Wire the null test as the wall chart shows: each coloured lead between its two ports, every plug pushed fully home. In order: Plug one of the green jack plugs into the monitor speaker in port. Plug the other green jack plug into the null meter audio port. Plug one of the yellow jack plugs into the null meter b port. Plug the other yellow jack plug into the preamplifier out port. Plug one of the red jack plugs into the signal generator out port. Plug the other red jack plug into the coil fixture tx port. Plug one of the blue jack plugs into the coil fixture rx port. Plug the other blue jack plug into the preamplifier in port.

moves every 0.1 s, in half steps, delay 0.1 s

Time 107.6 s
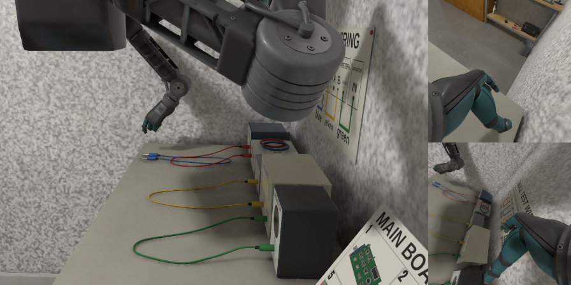C517 R530507452512599492537503593096t515488623i521606624m504606625r487607622e519511360 L442599613477573564560459568048t515496624i515411624m506456574r490460566e411493592

L549532438475458495500e504576477
L537530436471458495500e499572474
L525526440471458497500e497566472
L518520444471460497500e492558471
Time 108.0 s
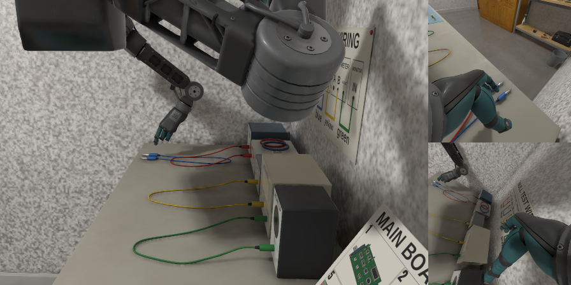C517 R530507452512599492537503593096t515488623i521606624m504606625r487607622e519511360 L450606599464585539535473590048t515496624i515411624m506456574r490460566e411508587

L511516449471464499500e492552471
L504512456473468499500e491544473
L501510465477472498500e489536476
L499506472484478499500e490528480
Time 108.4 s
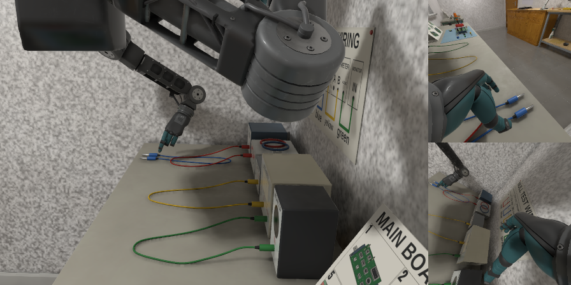C517 R530507452512599492537503593096t515488623i521606624m504606625r487607622e519511360 L452609588458590509508494599048t515496624i515411624m506456574r490460566e409517581

L498504480488484500500e493520485
L500504488492490500500
hold
hold
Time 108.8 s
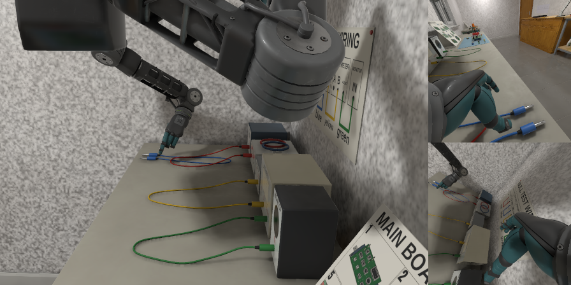C517 R530507452512599492537503593096t515488623i521606624m504606625r487607622e519511360 L452610584458591500500500600048t515496624i515411624m506456574r490460566e408520579

hold
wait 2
L502498500500502500500
hold
hold
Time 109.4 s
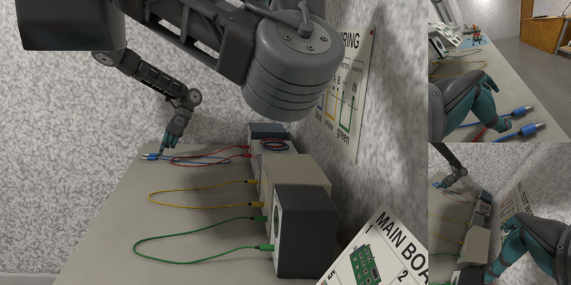C517 R530507452512599492537503593096t515488623i521606624m504606625r487607622e519511360 L452610584458591501501500600048t515496624i515411624m506456574r490460566e408520579

hold
L485504495
L470510491
L455522488500502502500
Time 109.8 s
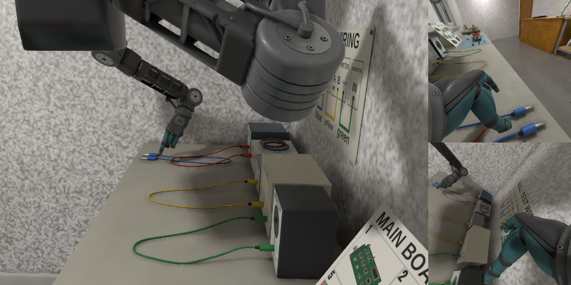C517 R530507452512599492537503593096t515488623i521606624m504606625r487607622e519511360 L450610584458591501501500600048t515496624i515411624m506456574r490460566e406519579

L457534486500504500500
L465538488500504500500
L478538492
L491528498500502500500
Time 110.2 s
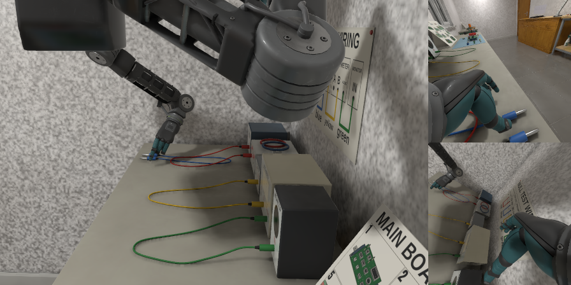C517 R530507452512599492537503593096t515488623i521606624m504606625r487607622e519511360 L442617581458591502504500600048t515496624i515411624m506456574r490460566e404521577

L498518498
L500508490
L500504480
L499502474t498499500
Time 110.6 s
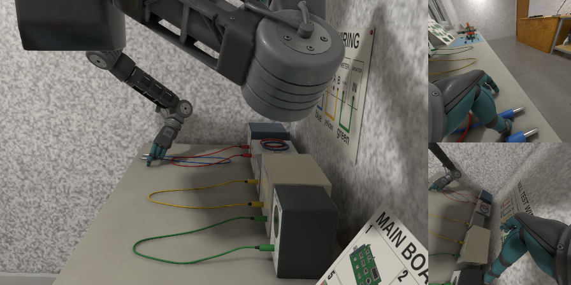C517 R530507452512599492537503593096t515488623i521606624m504606625r487607622e519511360 L442620580458591502504500600048t516497623i515411624m506456574r490460566e404522576

L497500476
L500500488t497498500
L501500504t499497498i500503496
L501498514t501495498i500503500
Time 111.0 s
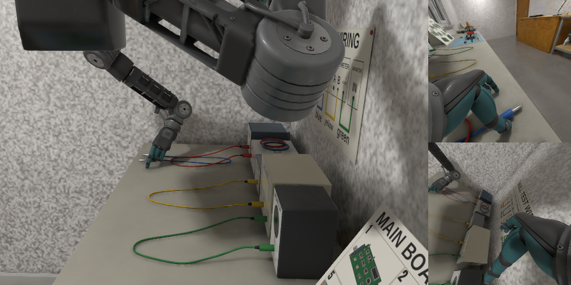C517 R530507452512599492537503593096t515488623i521606624m504606625r487607622e519511360 L442620577458591502504500600046t515495623i515412623m506456574r490460566e403522576

L501496516t500489500i500510500m500500498r500500498
L499498515t501480499i501519498m500500497r500500497
L498500511t502480498i502521496m500500497r500500497
L496504509t500508496i499494492m500500502r500500502
